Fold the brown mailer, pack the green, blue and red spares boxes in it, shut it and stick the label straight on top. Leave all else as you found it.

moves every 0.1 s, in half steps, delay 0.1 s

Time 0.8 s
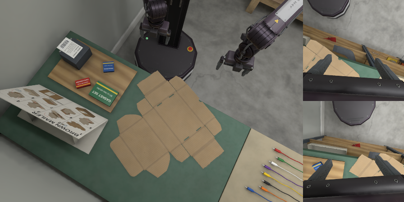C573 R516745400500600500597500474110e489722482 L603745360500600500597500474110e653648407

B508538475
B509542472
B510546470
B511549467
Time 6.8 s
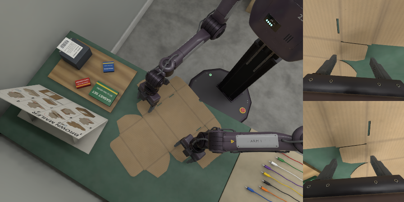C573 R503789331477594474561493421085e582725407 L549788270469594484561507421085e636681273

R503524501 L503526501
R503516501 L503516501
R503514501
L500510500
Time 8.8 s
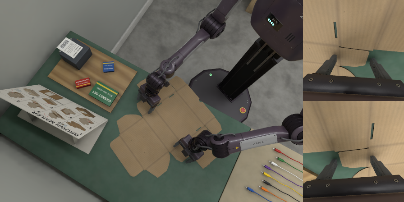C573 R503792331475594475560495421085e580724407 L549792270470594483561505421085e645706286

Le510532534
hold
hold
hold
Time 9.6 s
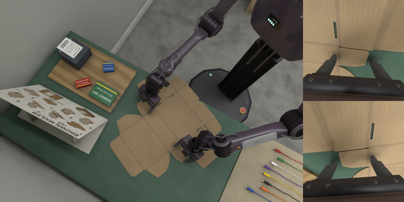C573 R503792331475594475560495420085e578724409 L549792270469594483561506421085e647711292

Re457486522
Re455484518 L501510502
Re454480516
Re451476516
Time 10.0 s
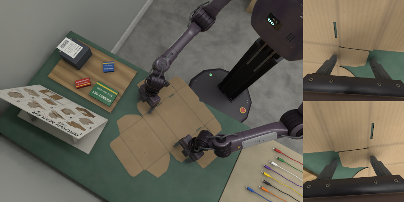C573 R503792331476594475560495420085e569721414 L549792270469594483561506421085e647711292

Re452474513
Re453470510
Re451468507
Re455466505
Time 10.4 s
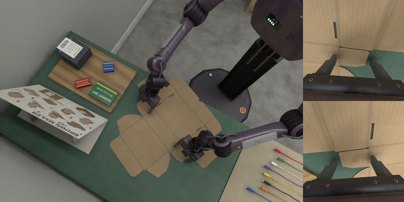C573 R503792331476594475560495420085e559715417 L549792270469594483561506421085e647711292

Re457464501
R502512499e458462498
Re461462496
Re464462493
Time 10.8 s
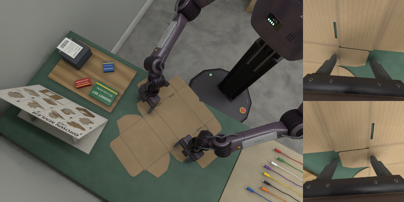C573 R503792331476594476560495420085e549708417 L549792270469594483561506421085e647711292

Re467460491
R500512500e477472492
Re492490498
hold
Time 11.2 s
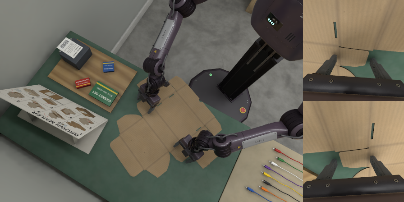C573 R503792331476594476560495420085e542700416 L549792270469594483561506421085e647711292

hold
R507508492 L492506511
R512504484 L487500518
R514498483 L486496519
R513492486495498498500 L492490511
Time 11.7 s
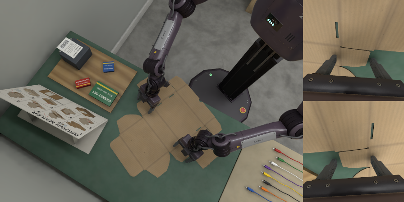C573 R503792331476594477560496420086e542700416 L549792272470594483561505421085e647712292

R507484496 L498480505
R510474494 L499472507
R511466491 L497466511
R514464488496498497460 L493464513501502502460
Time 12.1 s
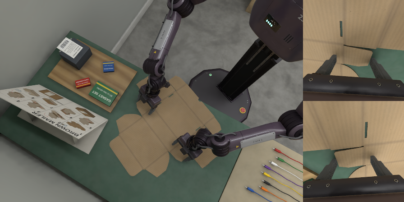C573 R504790330476594475560494420085e541699417 L547789273469594484561506421085e647712292

R516464484494500497500 L488462516505502504500
R520464478492500493500 L484460520507500508500
R526464469487498489500 L478462531513500511500
R540470453478496485500 L466472546520504516500
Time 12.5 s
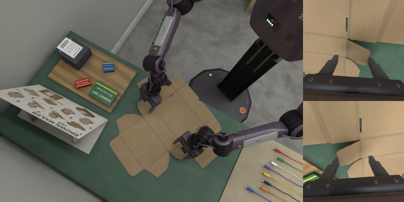C573 R505781329477594474559492420070e540698419 L547781274468594485561508422069e648712292

R549494441472496479500e507510496 L459496557527504519500
R546522442476498477500 L459520555529502518500
R534516449479500482500 L459514541523500517500
R536512462482500487500 L473512542517500514500
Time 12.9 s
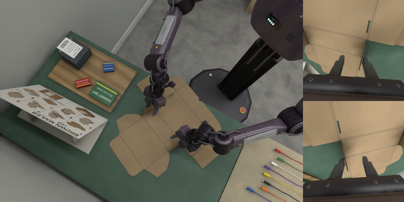C573 R512778319488591460558473423046e541699418 L539778283458591500559527424045e646713295

R535518472483500491500 L483518539511500512500
R527524478487500493500 L485524531509500511500
R518530483493500495500 L488528520507500508500
R511532487495500496500 L492532511505500504500
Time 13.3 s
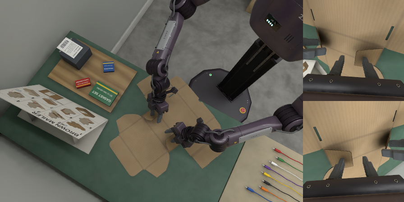C573 R518782311495586449555460427046e545703416 L534782291450586509556540427045e645715299

R505524493 L496526505
R503512498 L499514503
R502494503501500502500 L504492500499500498500
R498478508504500503500 L508474493498500497500
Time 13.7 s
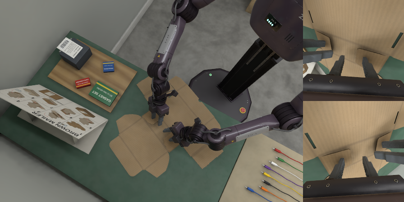C573 R519787309497585447555458428045e546704414 L532787293448585510555542428045e643715300

R485458522511500508500 L518456479491500491500
R476448534517500514500 L530450467483500486500
R470460549520500516500e475470509 L541460459477500483500
R473476558523500517500 L552476457476500481500
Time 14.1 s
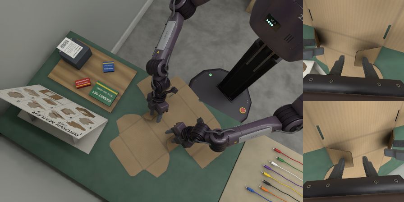C573 R516780314492588454557466425045e543701417 L536780288454589504557533425045e645715298

R500488562519500514500 L564488487481500486500
R535496563515500510539 L573498521488500491539
R559504568511500508500 L584508540492500493500
R566512573506500506500 L591514543493500495500
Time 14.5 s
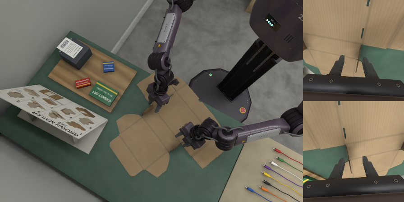C573 R516777326482593467559483421045e541698424 L549777285464593491560516422045e654716296

R566520578504500503500 L595522543
R562526578504500503500e507496562 L593528540496500497500
R559528577504500503500 L592530538496500497500e578494491
R557528578504500503500 L593528535498500497500e577484487
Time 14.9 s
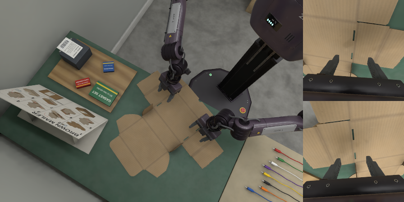C573 R530781343479593471560489421071e543699439 L569781295466593487560511421080e673719297

R559528577504498503500 L590528535498500497500
R554528573504498503500 L582530532496500497500
R540528556504500503500 L558532523
R527530536 L532532512
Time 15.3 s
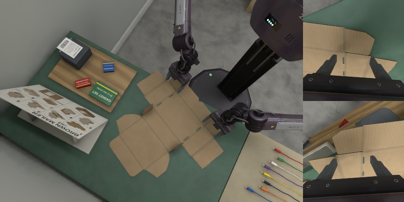C573 R542787360477594473561492421084e546696452 L588787302468594485561508421084e689714293

R511526517 L512526505499500498500
R504518503 L503518501
R509508491 L493508508
R514498483 L488502516
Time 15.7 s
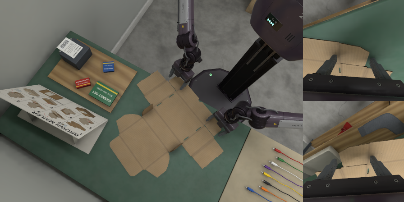C573 R546792364477594474560493421084e548697454 L592792303469594483561506421084e691713293

R511494487 L488496516504502503500
R504488495 L491490509
R503480498 L495482507
R507474496 L497474511
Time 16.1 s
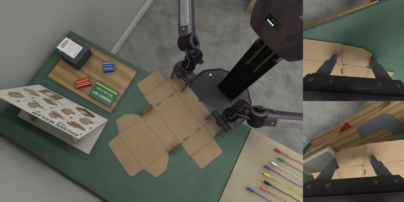C573 R547792362476594475560494420085e548698453 L591792305470594483561505421085e690714293

R510470492 L497468511
R511466487496500497460 L493466513504500503460
R515464482495500496500 L488464516505500504500e494508510
R518462479493500495500 L484462520508502507500e495508512
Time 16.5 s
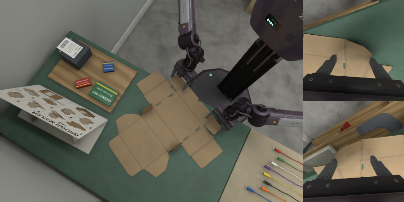C573 R548786362476594475560494420085e548697454 L590786306469594484561506421085e691715295

R523464471485498490500 L478464531515502510500
R531468462480498484500 L472468541520502516500
R533482461476500481500e498494505 L467482544524500519500
R534492458476500481500 L467492544524500519500
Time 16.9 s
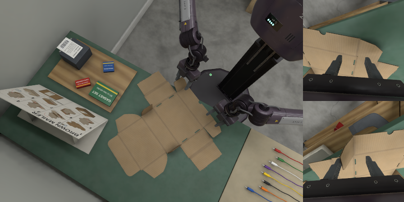C573 R552779356483593467560483422055e548696454 L586778312463593492560517421050e690717298

R534506458481500486500 L469506543520500516500
R533516461484500488500 L470516542517500514500
R528524468486500492500 L477524533513500511500
R522530474489500492500 L482528526509500509500
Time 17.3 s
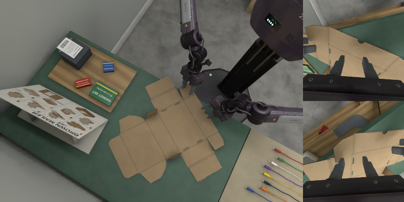C573 R559779347493588453556465425045e549698453 L579779321453588506557536426045e690718301

R515530482493500495500 L488530520506500506500
R510528490496500497500 L492530514504500503500
R507524496497500499500 L497524506
R505514497 L500512504
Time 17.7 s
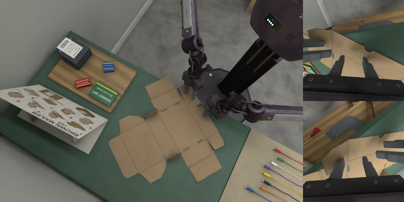C573 R562786342497586448555458428045e551702451 L575786325449585511555542428045e689720303

R501492502 L504492500
R496472509504500503500 L508474493497500499500e502494487
R484458520511500508500 L516458484488500495500
R475452532517500514500 L526454476479500491500
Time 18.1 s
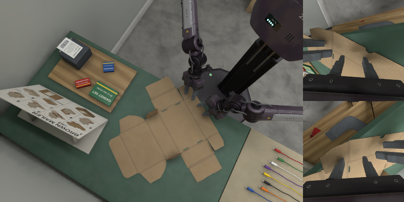C573 R562785343496586448555459427045e551702452 L576785325449586510555541427045e689720303

R461462545524500519500e477476497 L535470472468498488500
R451476548529500518525 L543490474460496490500
R442492523528498514500 L541498479460496495500
R442502494525498509500 L538500481464496497500
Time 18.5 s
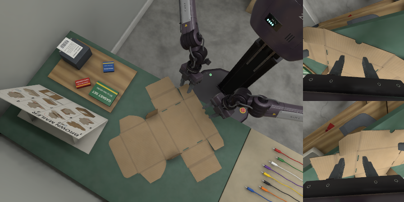C573 R554777352486592463559478422045e547697452 L583779319456589490558520421045e691716296

R443506477524500505500 L529504482469496501491
R450510473520500503500 L520506487475498509500e439468447
R458512473516500500500 L516506491478498514500e437480469
R458516473512500500500 L514506497482498517500e431490483
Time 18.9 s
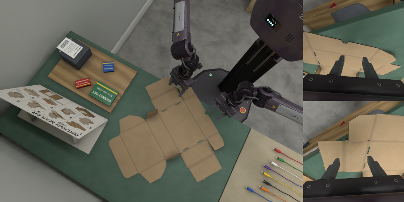C573 R541779348482596479560494420070e544701438 L588779315455583468560502420045e681707282

R449528466509500500500 L511504496483498519500e435500495
R446538461508500498500 L507504496485498518500e450508505
R455532465 L503502498
R471524477502500499500 L503500501497500504500
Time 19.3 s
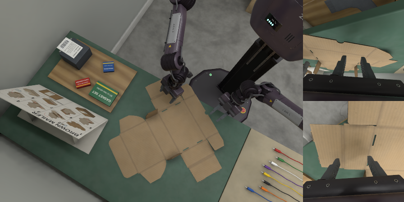C573 R530785341483598487560500420070e544702424 L590781314445572458560500420036e668706280

R488512491 L504498503
hold
hold
hold
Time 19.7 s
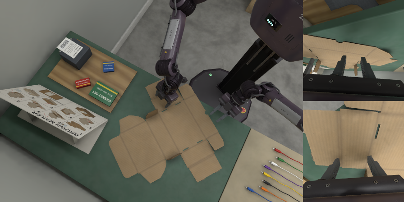C573 R526788337484598488560500420070e544702420 L590781314443571457560500420036e668707281

hold
hold
R501498502
L502498503
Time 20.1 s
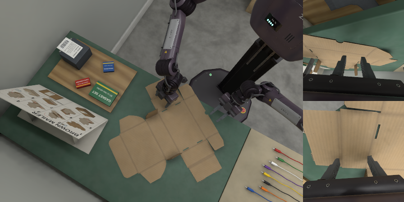C573 R526788337484598488560500420070e544702420 L590781314444571457560500420036e668707281

hold
hold
hold
B501503494
B502512479
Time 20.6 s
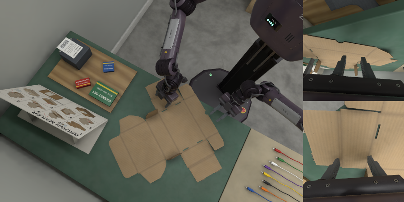C573 R526788337484598488560500420070e544702420 L590781314444571457560500420036e667707281

L503498501 B505522461
B507529451
B507529450
B505524459
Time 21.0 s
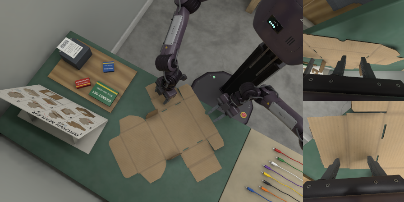C573 R525788343482598489552500415070e551702423 L586781313440571463552500415036e660707272

B503514476
hold
hold
hold
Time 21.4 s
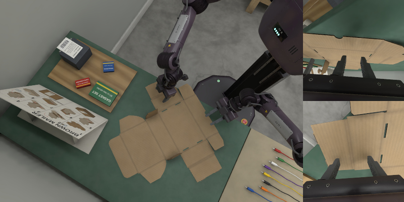C573 R525788346481598491545500411070e557702424 L584781311437571469545500411036e653707265

hold
hold
hold
hold
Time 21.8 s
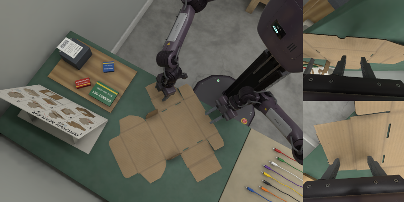C573 R524788347482598491545500411070e557702425 L583781312437571468545500411036e653707266

hold
hold
R504484503500500500515 L502484499500500500540
R511468503498500501500 L505472493503500496540
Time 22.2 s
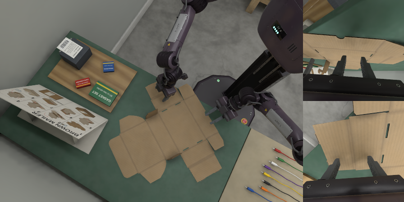C573 R524788346482598491545500411070e557702424 L583781312437571468545500411036e653707265

R531462506497500502500 L511470475507500492540
R550464511496500505500 L517476461510500485540
R557472512494500506500 L519486455514500483532
R557486512493498504500 L520496454514500483500e608470484
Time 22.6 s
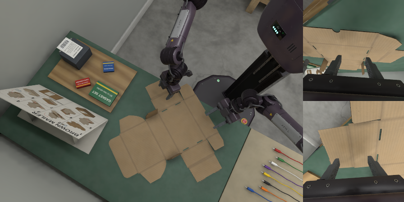C573 R530781348480597489545499411078e557702430 L585775307442576472545501411067e662700258

R552492512495498503500 L520502454514500483500e597484501
R552492512495500503500 L520504454513500482500e577492510
R554492511493500504500 L520504450513502482500e554498516
R557492512494500506500 L521506447513500482500e531500510
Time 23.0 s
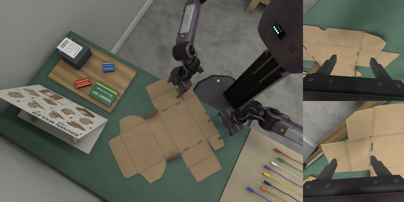C573 R542778350477596484546496411085e560703437 L589775297452585479546504411085e682695257

R557496512494500506500 L522510449513500482500
R553512509493498504500 L516526459511500483500
R543532508495498503500 L511542471508500486500
R527548499e503502501 L502550492
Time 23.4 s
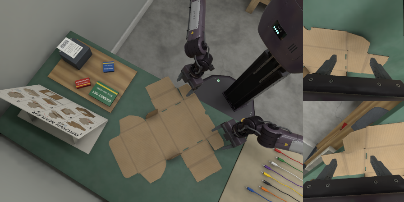C573 R554779352474594479546494412085e564703444 L593779286464592488546506412085e686695258

R511552496e499504489 L497550506
R505536493e498506488 L497536511500500500500
R505518493 L496518509
R508506489 L495504512
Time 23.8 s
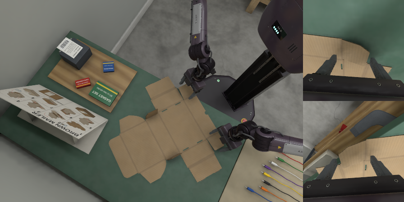C573 R558789351473594479547493412085e564704443 L593789285467594490547507412085e684699260

R508498489 L494496515
R506492494 L496490514
R506484494 L497486511
R507478492 L495478512
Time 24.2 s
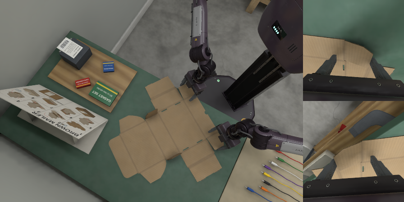C573 R559789349473594479547493412085e565705441 L592789287467594489547506412085e683700261

R509474488496500497460 L494472515504500503460
R510470485494500497500 L492468518506500503460
R513468482491500496500 L490468524509502504500
R516464475484500493500 L486464528516502507500
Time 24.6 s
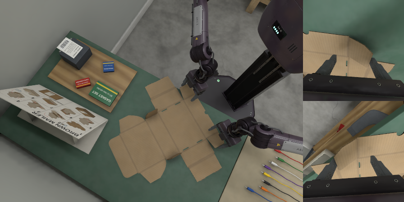C573 R560784347474594477546491412085e565706441 L590784289466594491547508412085e683700261

R519468469480500488500 L482468538522500511500
R522478461477500488500 L479480544524500514500
R526492456474500487500e500496504 L475492550524500514500
R528506455478500489500 L477506549523500512500
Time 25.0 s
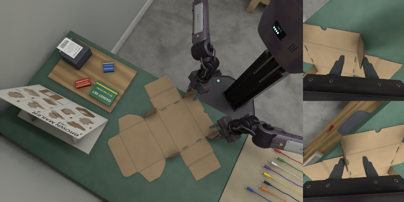C573 R564778340480592465545477414046e566706443 L587777296460591503546523414046e684700261

R524516457482500492500 L478518547519502510500
R522526465484500493500 L482528538513502507500
R517530472488500495500 L487530530510500506500
R511532483494500497500 L491532521507500505500
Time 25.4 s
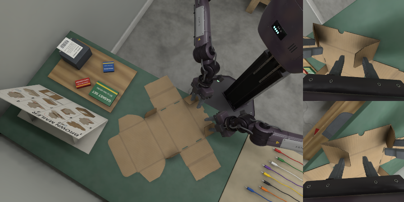C573 R569781330487587452543462418045e567708441 L582781306453587516543538418045e684704264

R508528489496500497500 L496530514504500503500
R504522495 L498522508
R504510500
R502492503 L503488498
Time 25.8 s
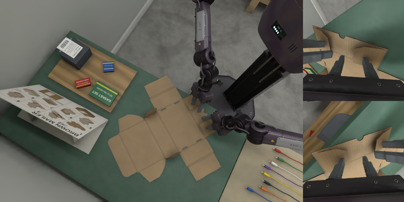C573 R570787327488585449542458419045e569710439 L580787309451585519542542420045e683707267

R498474513504500503500 L507470492496500497500e500484484
R488456527513500507500 L514456481485498494500
R478452542522500511500e480484502 L523456471476498493500
R466464553528500514500e481488495 L533474468466498496500
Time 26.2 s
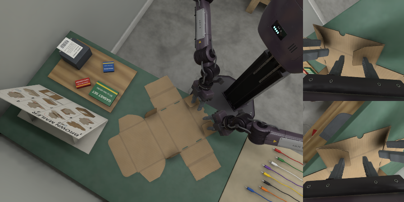C573 R569782330486587453543463418045e568708440 L581782306453587515543537418045e683704265

R453478551531500515524e487496480 L537492468458498498500
R444492527530498509500e488506454 L537500475460496502500e507482487
R436502501527498503500 L533500477463496504490e494480481
R438508487523500501500 L524502482471498509500e479482479
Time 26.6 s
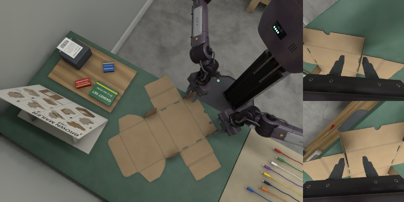C573 R560777339479594472546484413045e565707436 L589779300454588489545512412045e686700261

R446510482518500499500 L515504485479498516500e472492486
R450512480515500498500 L511506487481498520500e473506497
R447520479511500499500 L509504491482498521500
R440532474508500498500 L506502494485498522500
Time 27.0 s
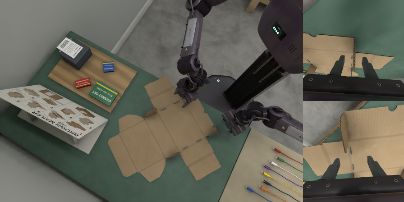C573 R547780335479597486546497411069e562708421 L592780296446580473546501411037e681698258

R444538474505500497500 L503500498489498517500
R456530479
R473518488500500500500
R489506497
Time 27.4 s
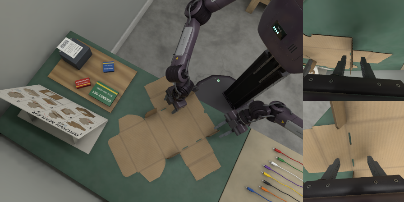C573 R535787329481598490546500411069e560706411 L593780295438571467547500412035e680702261

hold
R502498503500500500500
hold
hold
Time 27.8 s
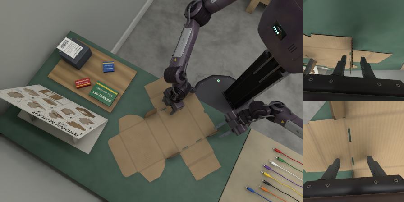C573 R534788329481598490547500411069e560706410 L593780295438571467547500412035e680702261

hold
Le520508512
Le536514523
Le537514525
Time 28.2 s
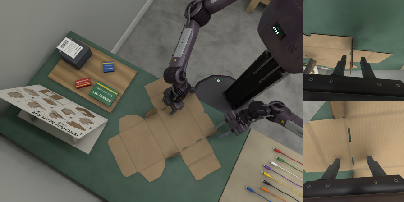C573 R533788329482598490546500411069e560706410 L593780295438571467547500412035e681702262

Le533512527
Le534512529
Le534514532
Le534514532
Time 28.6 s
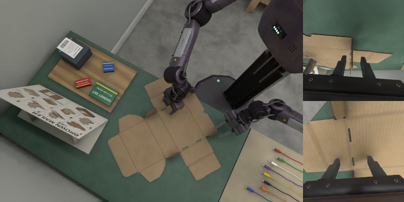C573 R533788329481598491546500411069e560705410 L593780295438571467547500412035e689705268

Le523510524
hold
hold
hold
